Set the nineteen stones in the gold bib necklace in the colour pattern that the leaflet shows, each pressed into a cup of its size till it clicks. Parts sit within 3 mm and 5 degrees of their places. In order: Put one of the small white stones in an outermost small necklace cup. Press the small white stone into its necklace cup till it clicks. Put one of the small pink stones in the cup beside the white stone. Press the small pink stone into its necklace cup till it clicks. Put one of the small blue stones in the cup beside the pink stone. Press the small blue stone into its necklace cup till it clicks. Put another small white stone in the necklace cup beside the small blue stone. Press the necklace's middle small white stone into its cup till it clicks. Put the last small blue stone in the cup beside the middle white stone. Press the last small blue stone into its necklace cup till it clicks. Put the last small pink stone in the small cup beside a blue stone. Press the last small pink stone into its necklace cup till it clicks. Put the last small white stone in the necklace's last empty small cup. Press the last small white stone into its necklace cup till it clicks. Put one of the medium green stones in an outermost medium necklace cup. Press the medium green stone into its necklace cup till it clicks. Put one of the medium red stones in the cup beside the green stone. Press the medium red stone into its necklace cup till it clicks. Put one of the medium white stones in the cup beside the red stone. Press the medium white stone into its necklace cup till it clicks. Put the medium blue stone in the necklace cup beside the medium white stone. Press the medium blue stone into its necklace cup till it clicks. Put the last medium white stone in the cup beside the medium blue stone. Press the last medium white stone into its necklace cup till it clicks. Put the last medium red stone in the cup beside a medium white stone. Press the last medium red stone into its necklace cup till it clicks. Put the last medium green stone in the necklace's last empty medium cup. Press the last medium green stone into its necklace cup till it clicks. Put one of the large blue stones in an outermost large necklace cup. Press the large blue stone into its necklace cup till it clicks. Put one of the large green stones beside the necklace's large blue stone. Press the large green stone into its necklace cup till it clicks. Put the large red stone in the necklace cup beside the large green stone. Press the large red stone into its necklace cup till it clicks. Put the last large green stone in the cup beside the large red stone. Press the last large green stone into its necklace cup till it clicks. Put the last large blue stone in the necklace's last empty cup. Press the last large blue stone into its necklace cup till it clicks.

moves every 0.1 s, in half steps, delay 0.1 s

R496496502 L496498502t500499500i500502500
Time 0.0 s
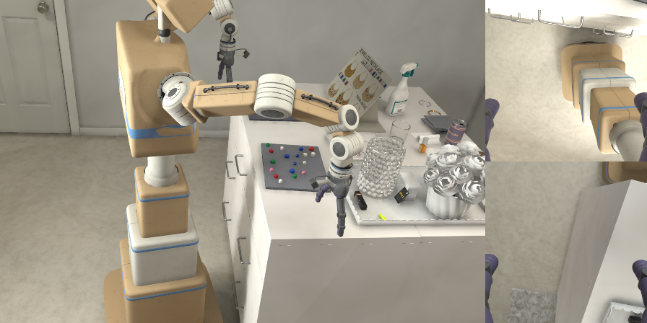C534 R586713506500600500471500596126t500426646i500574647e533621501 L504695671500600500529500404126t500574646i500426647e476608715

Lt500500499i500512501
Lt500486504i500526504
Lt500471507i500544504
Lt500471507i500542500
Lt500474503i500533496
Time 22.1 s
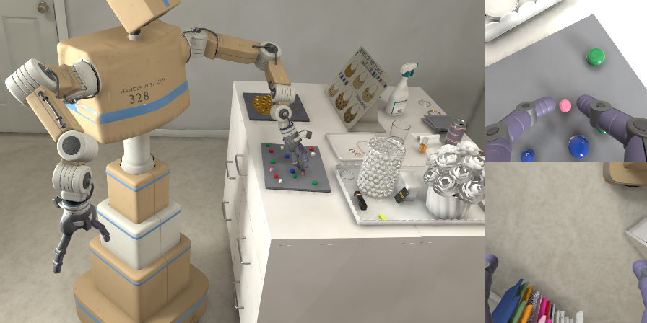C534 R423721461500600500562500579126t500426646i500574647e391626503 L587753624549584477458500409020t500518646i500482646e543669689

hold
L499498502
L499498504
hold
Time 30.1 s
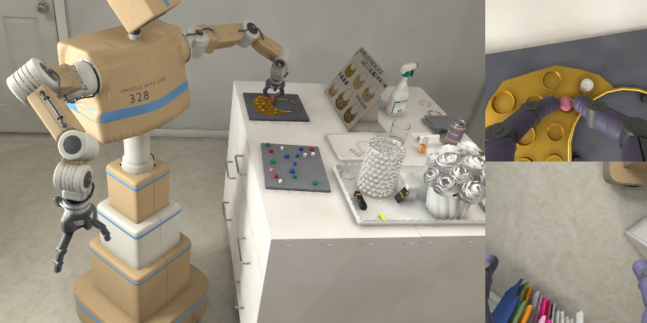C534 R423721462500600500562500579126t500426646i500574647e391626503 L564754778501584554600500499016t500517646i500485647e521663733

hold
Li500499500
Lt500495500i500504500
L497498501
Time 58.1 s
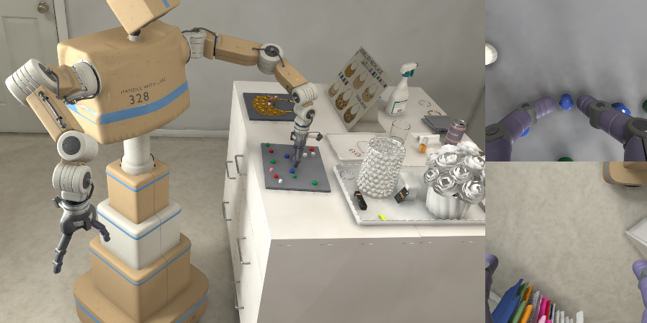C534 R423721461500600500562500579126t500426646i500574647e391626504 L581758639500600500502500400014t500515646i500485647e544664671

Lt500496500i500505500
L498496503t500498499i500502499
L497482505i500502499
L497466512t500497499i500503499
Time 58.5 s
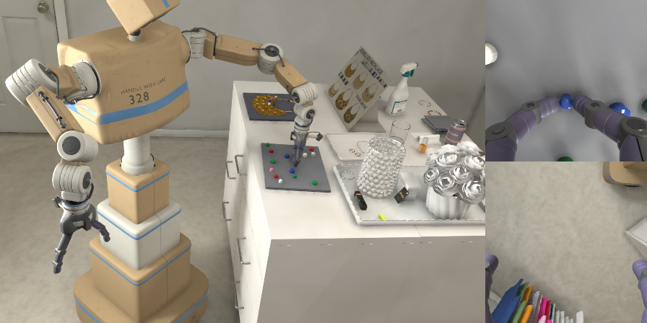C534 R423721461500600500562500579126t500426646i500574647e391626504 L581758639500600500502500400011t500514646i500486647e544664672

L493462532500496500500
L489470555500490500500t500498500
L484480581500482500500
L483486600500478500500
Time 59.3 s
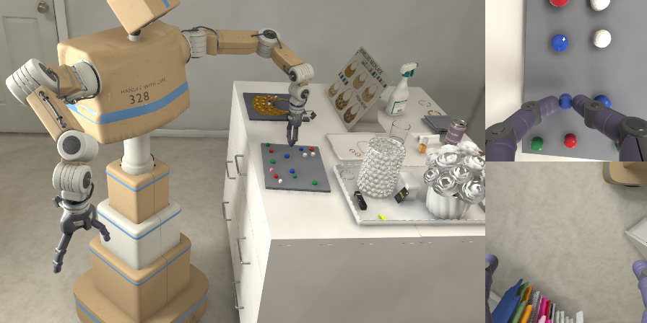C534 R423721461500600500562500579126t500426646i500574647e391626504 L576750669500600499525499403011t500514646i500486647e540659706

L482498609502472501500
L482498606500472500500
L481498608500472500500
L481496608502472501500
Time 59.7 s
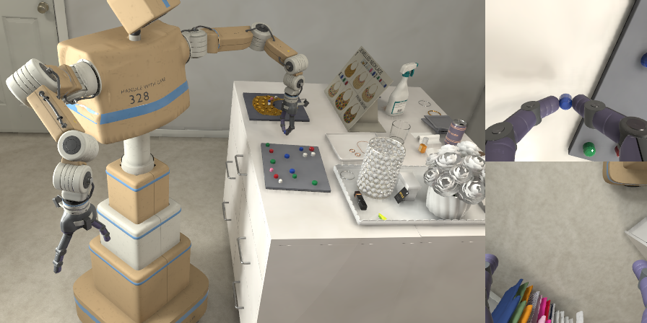C534 R423721461500600500562500579126t500426646i500574647e391626504 L573750692500600499544499410011t500514646i500486647e531660722

L482496609502472501500
L483496607500472500500
L482498606500474500500
L481498608502474501500
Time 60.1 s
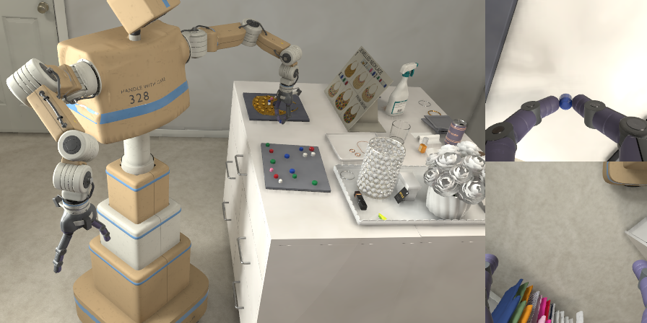C534 R423721462500600500562500579126t500426646i500574647e391626504 L569750715500600499561500421011t500514646i500486647e522661732

L481498608503474499500
L483498604501476498500
L482498606501476498500
L483500604500476500500
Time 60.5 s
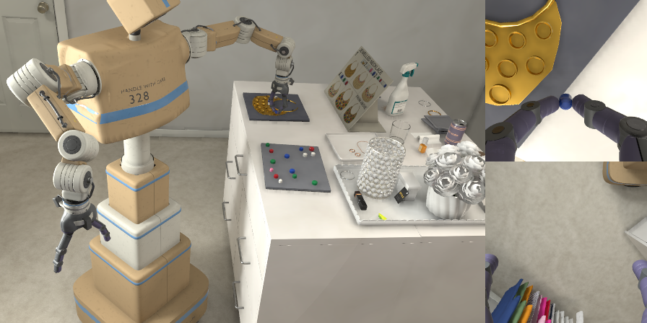C534 R423721462500600500562500579126t500426646i500574647e391626504 L566750738500600499575500434011t500514646i500486647e516661737

L484502588502482501500
L488506572503486499500
L492516548
L494522527
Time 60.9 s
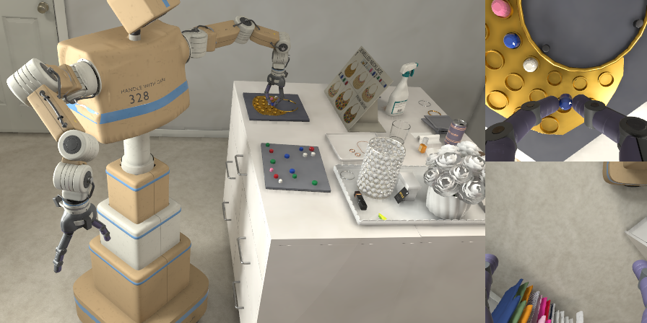C534 R423721462500600500562500579126t500426646i500574647e391626503 L563752755500600500583500444011t500514646i500486647e517661736

L494514513
hold
hold
hold
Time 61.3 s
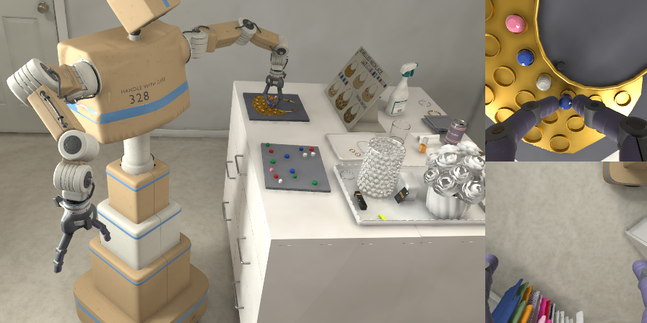C534 R423721462500600500562500579126t500426646i500574647e391626503 L562755758500600500583500444011t500514646i500486647e518662736

hold
hold
L499496497
hold
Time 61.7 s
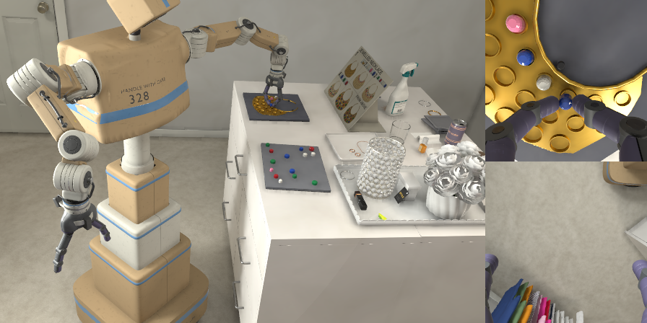C534 R423721462500600500562500579126t500426646i500574647e391626503 L563755757500600500583500444011t500514646i500486647e518662736

hold
hold
L497502498
L497508498
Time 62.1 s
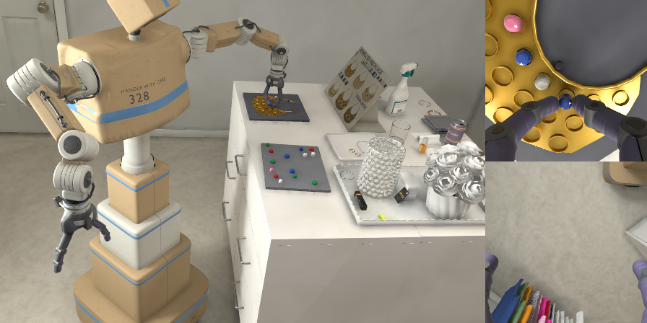C534 R423721462500600500562500579126t500426646i500574647e391626504 L563755757500600500583500444011t500514646i500486647e518662736

L497510498
L498506499
hold
hold
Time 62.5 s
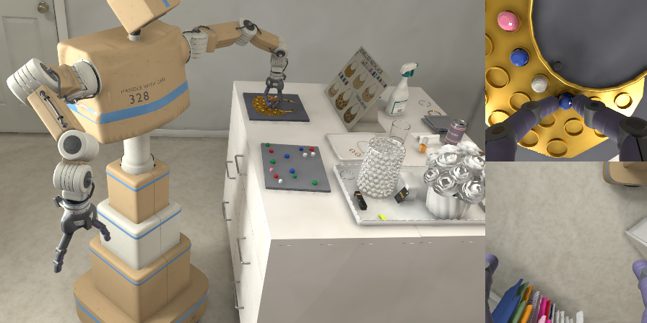C534 R423721462500600500562500579126t500426646i500574647e391626503 L563757757500600500583500444011t500514646i500486647e519662735

hold
L497494501t500499500i500501500
L497482501t500501500i500499500
L497474501t500503500i500497500
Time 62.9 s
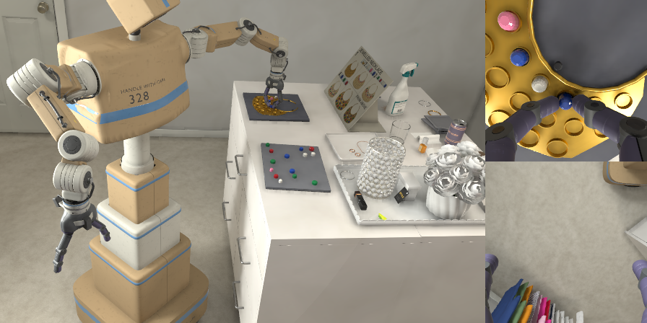C534 R423721462500600500562500579126t500426646i500574647e391626503 L563756757500600500583500444012t500514647i500486647e518662736

L497478498t500504500i500496500
L497490498i500497500
Li500499500
hold
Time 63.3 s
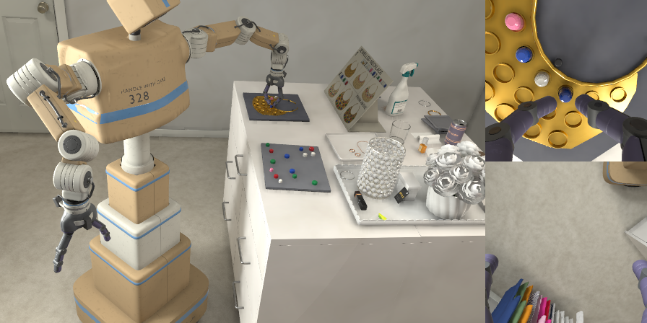C534 R423721462500600500562500579126t500426646i500574647e391626503 L563754757500600500583500444019t500518647i500482647e517662736

Lt500493500i500506500
L497498501
L498498503t500493499i500506499
L499500502t500493499i500506499
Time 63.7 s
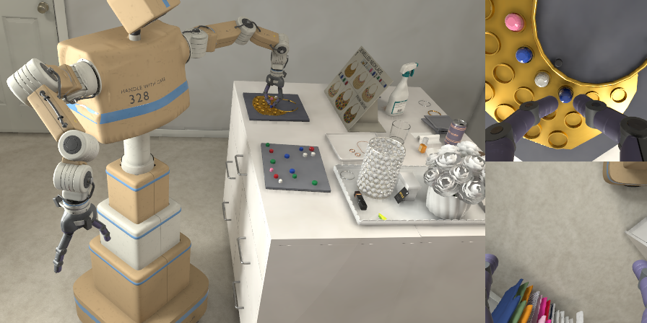C534 R423721462500600500562500579126t500426646i500574647e391626504 L563754757500600500583500444007t500511647i500488647e518662736

L498502499t500494500i500506500
L497506501t500495500
L497510501t500497500i500505500
L496512499t500498499i500503498
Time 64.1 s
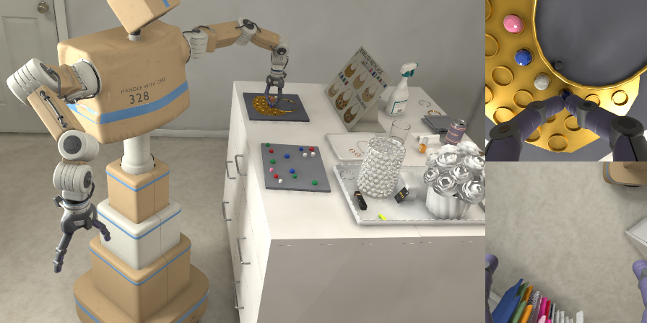C534 R423721462500600500562500579126t500426646i500574647e391626504 L563755757500600500583500444000t500506646i500491647e518662735

L496516499t500497499i500506497
hold
Lt500497499
hold
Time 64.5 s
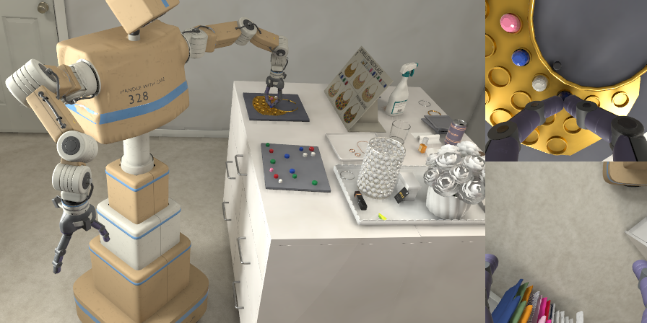C534 R423721461500600500562500579126t500426646i500574647e391626503 L563756757500600500583500444000t500506645i500490646e519662735

hold
L496492502t500499500i500503499
L495472497t500500501i500500501
L493470474500504500500t500502500i500497500
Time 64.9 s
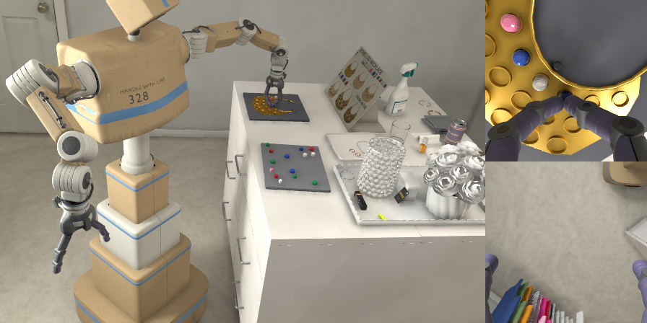C534 R423721461500600500562500579126t500426646i500574647e391626503 L563755757500600500583500444000t500506646i500491646e517662736

L493476442500508500500t500512500i500490500
L492484415500512500500t500512500i500492500
L493490396499516502500
L493494389497518501500t500504500i500497500
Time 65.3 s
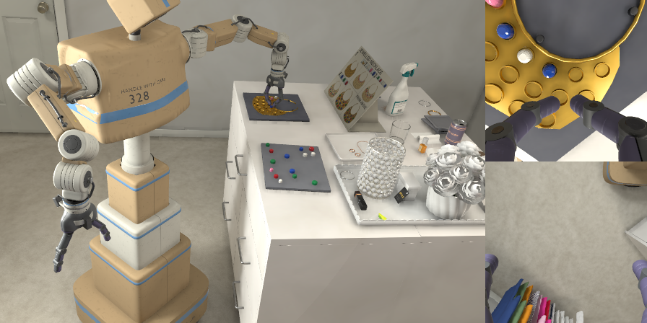C534 R423721462500600500562500579126t500426646i500574647e391626503 L562751744500600501579500438016t500516646i500484647e513660739

L490496390497520501500
L489498387497522501500
L490498390499524502500
L491498388500526500500
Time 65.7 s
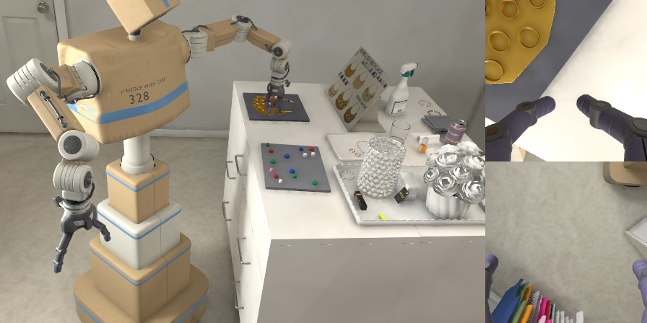C534 R423721462500600500562500579126t500426646i500574647e391626504 L561751717500600501567500425020t500518646i500482646e517660737

L492496391500526500500
L493496389497528501500
L491498388497528501500
L492498391499530502500e553500439
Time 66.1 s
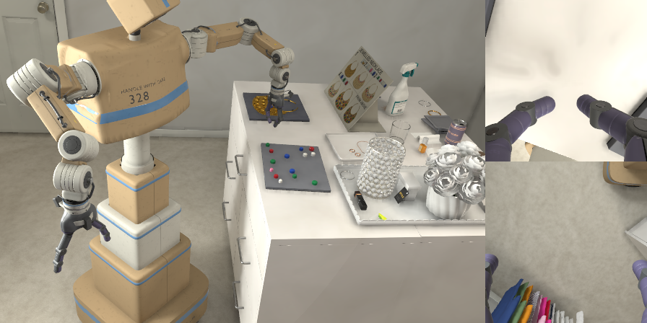C534 R423721461500600500562500579126t500426646i500574647e391626504 L560751693500600500550500413020t500518646i500482646e526661728

L491496392499530502500e556494431
L493496389498532499500e551496424
L492496391498532499500
L490498390499530502500
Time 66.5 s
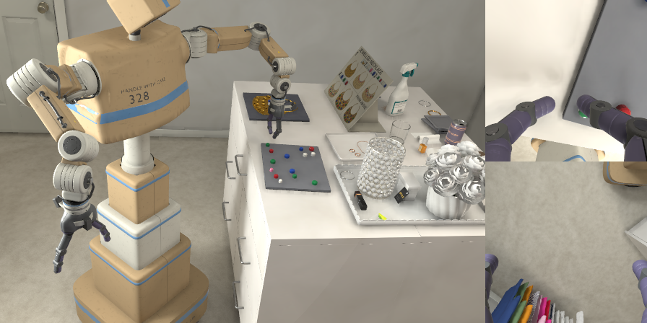C534 R423721461500600500562500579126t500426646i500574647e391626504 L559750672501600500532500405020t500518646i500482646e536660713

L491498388499530502500e540496401
L493498389500530500500e532492396
L493496392498530499500e523488397
L491498388498528499500e520484388
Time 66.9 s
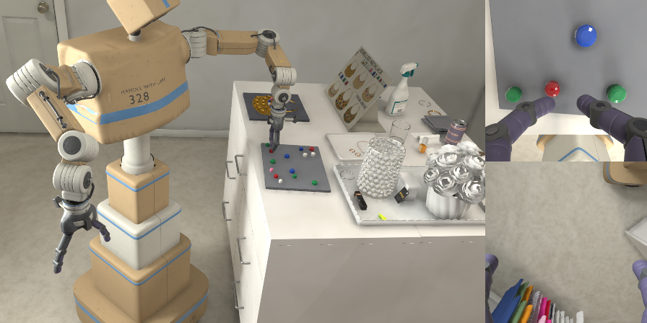C534 R423721461500600500562500579126t500426646i500574647e391626504 L558751645500600500507500400020t500518646i500482646e544659692

L491502395498526499500e508490392
L493506411498520499500
L495510432500514500500
L497506464498508499500
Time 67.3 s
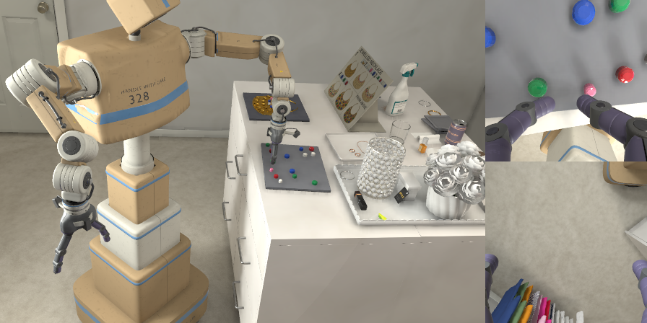C534 R423721461500600500562500579126t500426646i500574647e391626504 L557752627500600501493501400020t500518646i500482646e544658672

hold
L498498503
hold
L499498502500500500500
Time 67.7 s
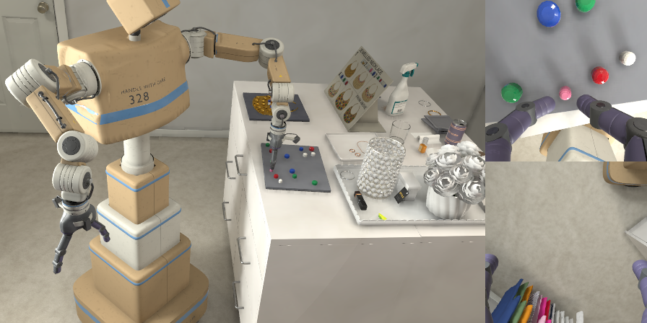C534 R423721461500600500562500579126t500426646i500574647e391626504 L556753624500600500490500400020t500518646i500482646e544659671

hold
L499504504
L498516506
L499524504
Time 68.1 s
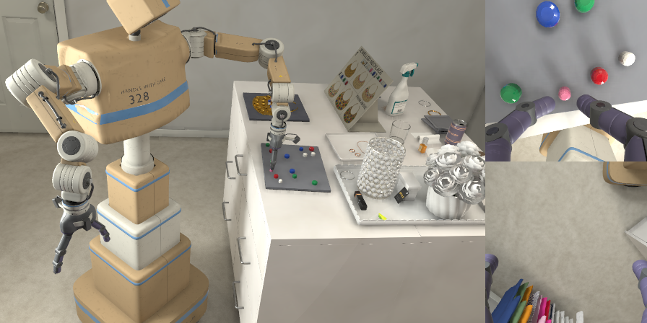C534 R423721461500600500562500579126t500426646i500574647e391626504 L557754624500600500490500400020t500518646i500482646e544660671

L498524503
L499516502
hold
hold
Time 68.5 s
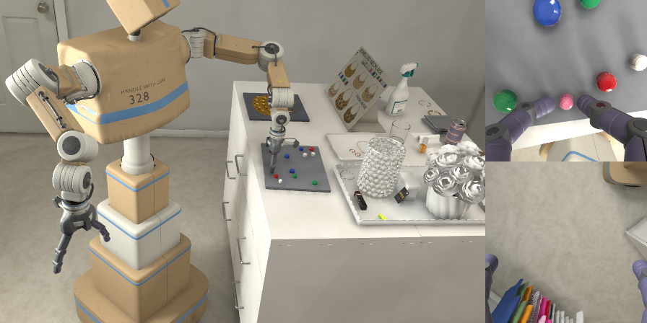C534 R423721461500600500562500579126t500426646i500574647e391626504 L557758624500600500490500400020t500518646i500482646e544662670

hold
Lt500496500i500504500
hold
hold
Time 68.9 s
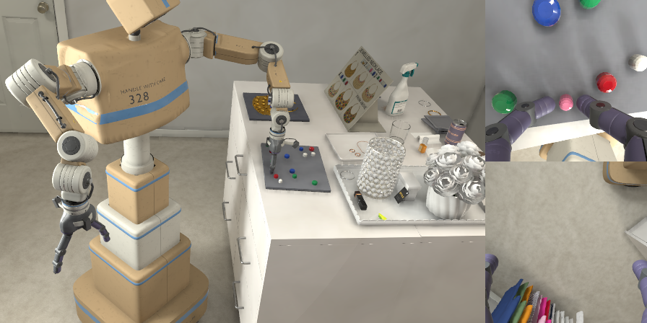C534 R423721461500600500562500579126t500426646i500574647e391626504 L557758624500600500490500400018t500517646i500483646e544662670

Lt500496500i500504500
Li500504500
Lt500499500i500501500
L499496504i500502499
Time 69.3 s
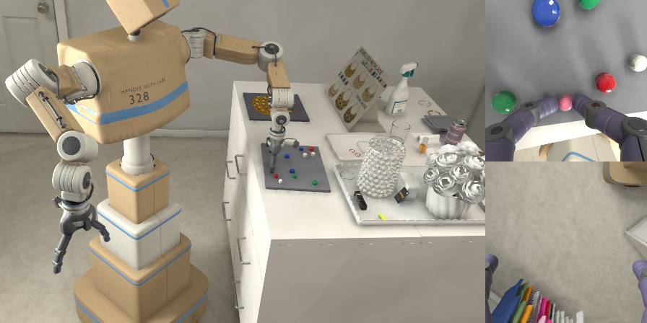C534 R423721461500600500562500579126t500426646i500574647e391626504 L557758624500600500490500400012t500514646i500485647e544662670

L498482506t500498499i500503499
L499464512
L500462532500492500500
L504470555500482500500
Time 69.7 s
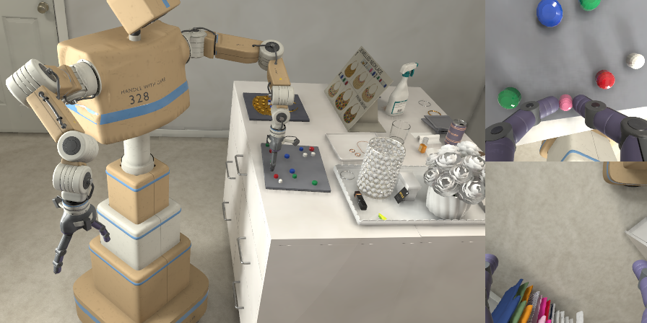C534 R423721461500600500562500579126t500426646i500574647e391626504 L557753627501600500492500400011t500514646i500486646e545659674

L506480584500472500500
L508486602499466502500
L508492609501464503500
L509498605502462501500
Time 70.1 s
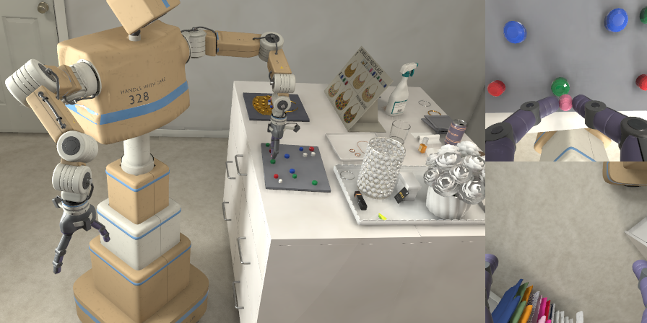C534 R423721461500600500562500579126t500426646i500574647e391626504 L558750644500600499512499401011t500514646i500486646e543658693

L508498599500462500500
L508498599500462500500
L508498599502462501500
L506498598502464501500
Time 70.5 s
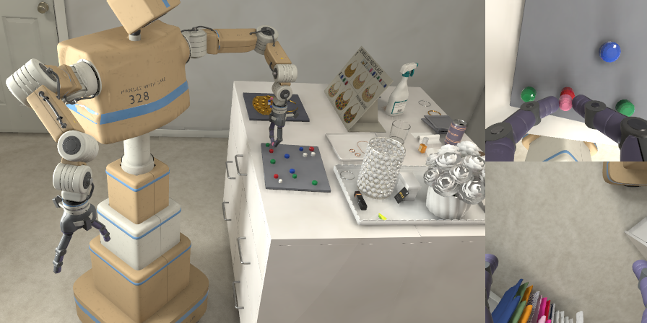C534 R423721461500600500562500579126t500426646i500574647e391626504 L560750665500600499539499408011t500514646i500486646e538659711

L508498599500462500500
L508498599501462498500
L506498598501464498500
L507496601500462500500
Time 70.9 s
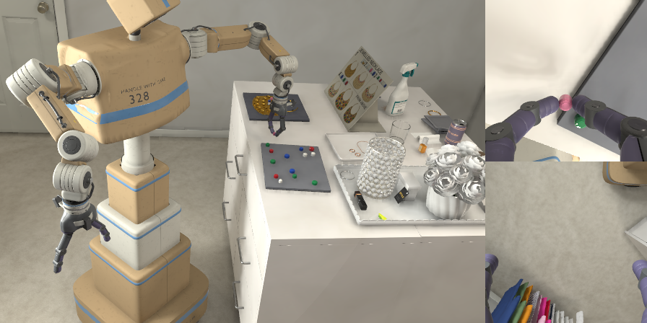C534 R423721462500600500562500579126t500426646i500574647e391626504 L562750686500600500563500422011t500514646i500486646e529660725

L507496601502462501500
L507498604502464501500
L508498607501464498500
L508498607501464498500
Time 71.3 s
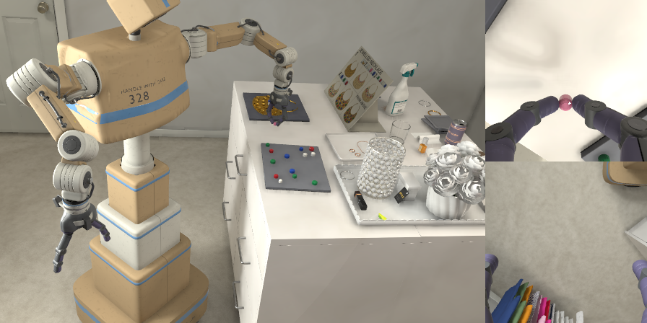C534 R423721462500600500562500579126t500426646i500574647e391626503 L564750711500600499584500445011t500514646i500486646e520661734

L509496608503466499500
L508496607503468499500
L507498608501468498500
L509500605501470498500
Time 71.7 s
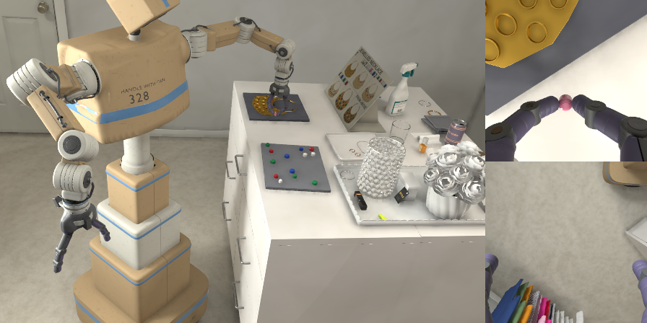C534 R423721462500600500562500579126t500426646i500574647e391626503 L566750734500600499595500468011t500514646i500486646e517661737

L507504589503476499500
L505508571503482499500
L502516547501490498500
L502522530
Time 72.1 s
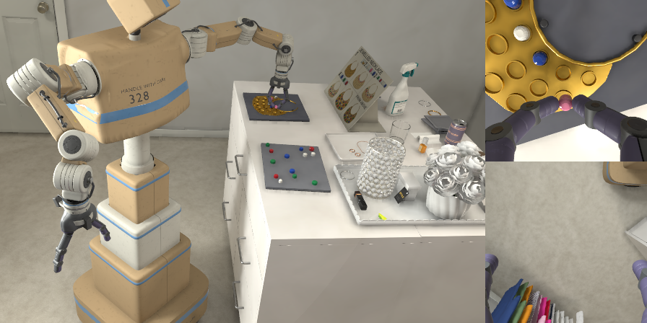C534 R423721462500600500562500579126t500426646i500574647e391626503 L567752749500600500598500481011t500514646i500486646e520662734

L498514513
L498502503
hold
hold
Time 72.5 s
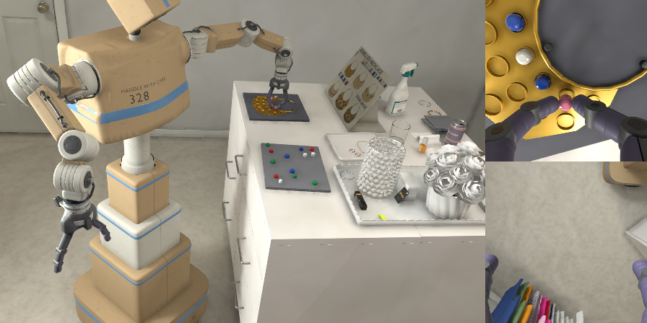C534 R423721462500600500562500579126t500426646i500574647e391626503 L568755752500600500598500481011t500514646i500486646e521662733

L498502499
L498508499
L498508499
L497506501
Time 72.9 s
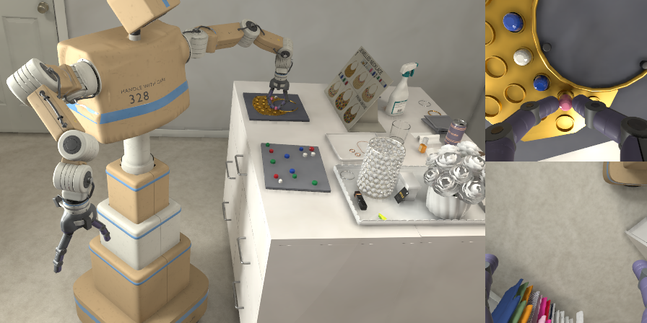C534 R423721462500600500562500579126t500426646i500574647e391626503 L568757751500600500598500481011t500514646i500486646e522663732

L497502501
hold
hold
hold
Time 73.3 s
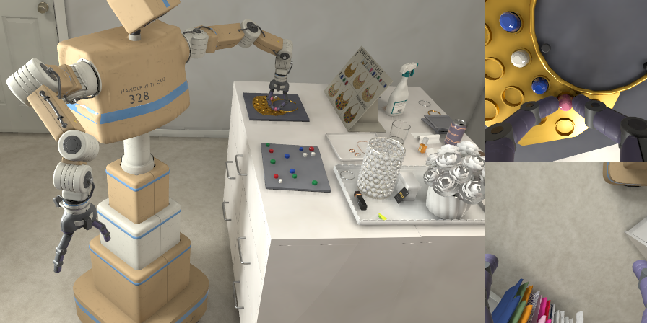C534 R423721462500600500562500579126t500426646i500574647e391626504 L568757751500600500598500481011t500514646i500486646e522663732

Lt500499500
L497492501i500501500
L497482501t500501500i500499500
L496474499t500502500i500497500
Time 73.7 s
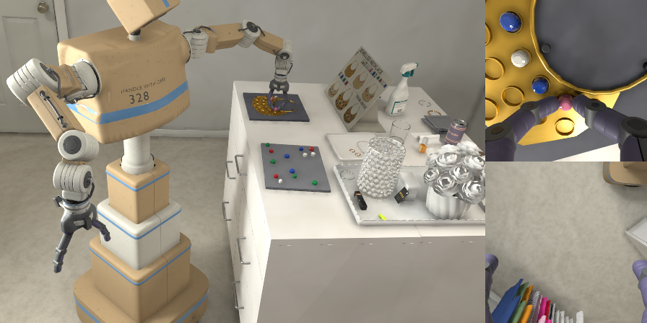C534 R423721462500600500562500579126t500426646i500574647e391626503 L568756752500600500598500481012t500514646i500485647e522663732

L497480498
L497490498
Lt500502500
hold
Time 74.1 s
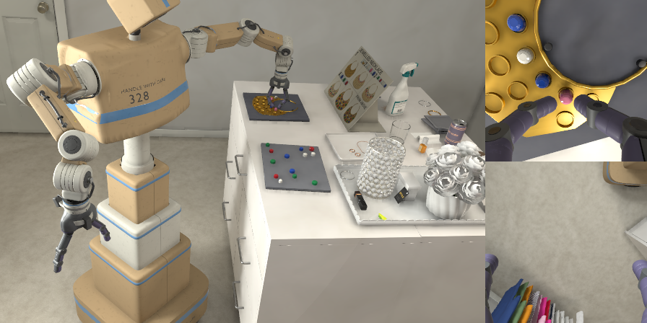C534 R423721462500600500562500579126t500426646i500574647e391626503 L568754751500600500598500481016t500516646i500483647e521662733

Lt500495500i500505500
Lt500495500
Lt500495500i500505500
L497500498t500495500i500505500
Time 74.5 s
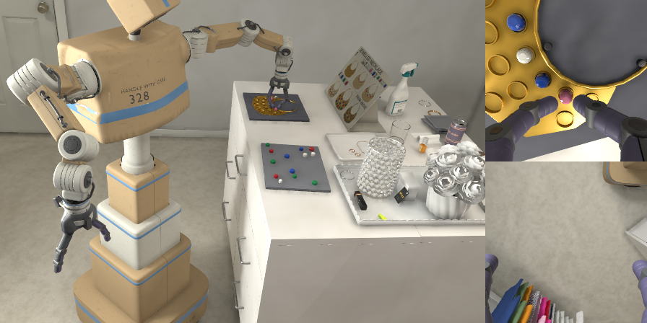C534 R423721462500600500562500579126t500426646i500574647e391626503 L568754751500600500598500481009t500513646i500486647e521662733

L497502498t500495500i500505500
L497506501t500495500i500505500
L497510501t500495500i500505500
L496512499t500499500i500501500
